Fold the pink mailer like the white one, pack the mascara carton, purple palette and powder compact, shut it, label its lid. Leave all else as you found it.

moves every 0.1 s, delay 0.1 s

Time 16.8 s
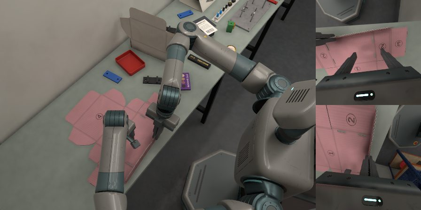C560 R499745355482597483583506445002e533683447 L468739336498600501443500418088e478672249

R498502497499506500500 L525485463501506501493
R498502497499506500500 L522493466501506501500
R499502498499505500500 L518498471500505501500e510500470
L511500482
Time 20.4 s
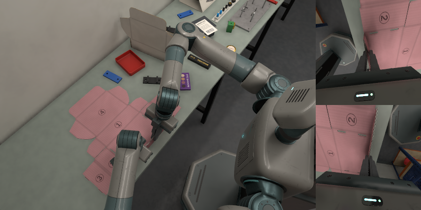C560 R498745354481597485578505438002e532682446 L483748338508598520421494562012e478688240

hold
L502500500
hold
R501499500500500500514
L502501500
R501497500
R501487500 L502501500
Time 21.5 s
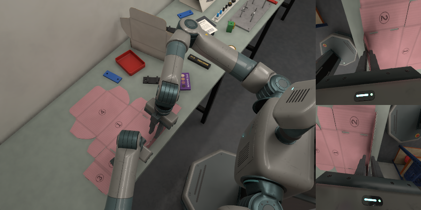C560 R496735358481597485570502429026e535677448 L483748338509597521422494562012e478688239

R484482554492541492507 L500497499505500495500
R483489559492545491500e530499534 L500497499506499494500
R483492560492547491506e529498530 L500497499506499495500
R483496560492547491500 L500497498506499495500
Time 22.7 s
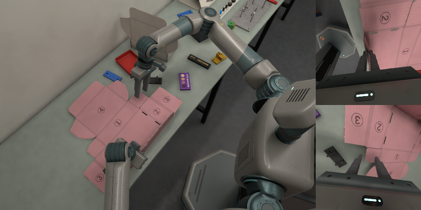C560 R480743410486597482440478423050e558684472 L482745336519593533421494561012e481693230

R488502483499500501500 L501501501500500499500
R487491480495500504500 L502504502496500502500
R486488480491500507500 L504507503491499506500
R485492477489499509500 L506509506490500507500
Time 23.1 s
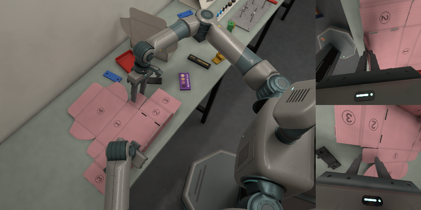C560 R476743404483596478441472425051e555685470 L482746336515595528421495561012e480691234

R484497476491499508500 L506508506491501507500
R483499475496500504500 L503505504
R482499475500500500500
R483501476503500498500 L501501499499501500500
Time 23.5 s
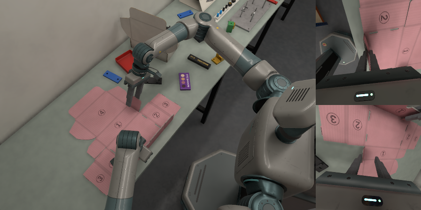C560 R469742395478593472443464426050e551688467 L484748338509598520421494561012e478689239

R484506477504500497500
R485511479
R485514480502500499500
R488518483
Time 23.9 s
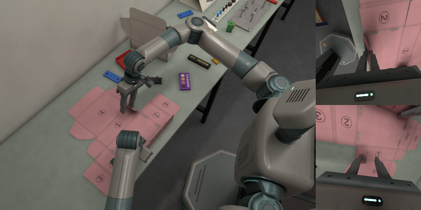C560 R464745388481595475442469425050e542688459 L484748338509598520421494561012e478689239

R491519486501500500500e487506486
R495518491e491508491
R497513495e495507495
R499507498e498505498
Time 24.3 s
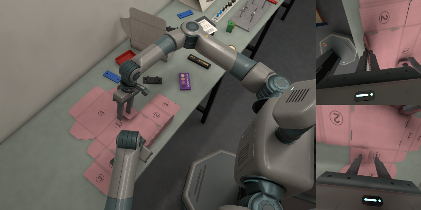C560 R461752384481595476442470425050e538690455 L484748338509598520421494561012e478689239

R500503500
hold
hold
R502499501
R507489508
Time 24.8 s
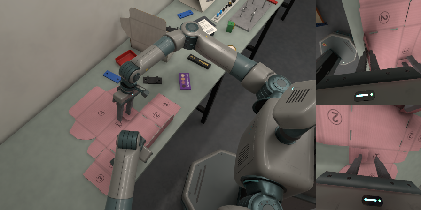C560 R461752384481595476442470425050e538690455 L484748338508597521421494561012e478689239

R515477514
R531468512502500499500
R546466502505500497504
R556469488508500495500
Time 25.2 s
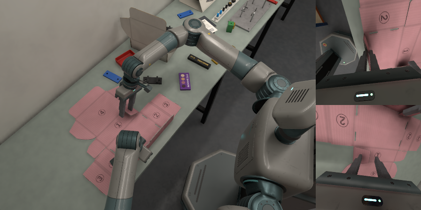C560 R467745387481596477441471424050e544684460 L484748338509598520421494561012e478689239

R560472478509499495508
R561477471510499494500e496467487
R563482469511499494507
R563489467511500493500
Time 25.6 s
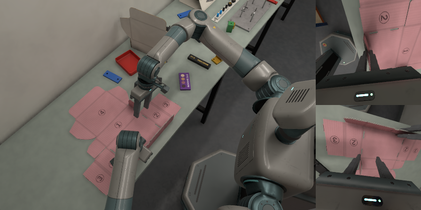C560 R488735380487598488441482422067e544673457 L484748338509598520421494561012e478689239

R563496467511500493506
R556506471509499494500e484483472
R546516477508499495504
R530529486
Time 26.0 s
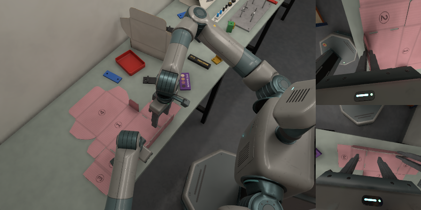C560 R508735369493600501440496420077e539665448 L484748338509597521421494561012e478689240

R514535494502499498500
R501532502500491499500
R493523508500482499505
R489512509500471500500e501516508
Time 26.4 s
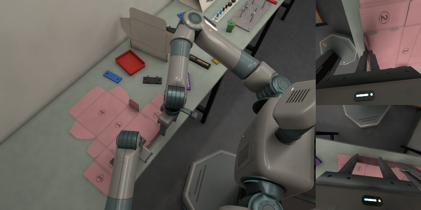C560 R513746367496600503445500416082e536672447 L484748338509598520421494561012e478689240

R487505508500464500500e503511509
R485501504500460501500
R483500499500459502500
R480499493499459504500
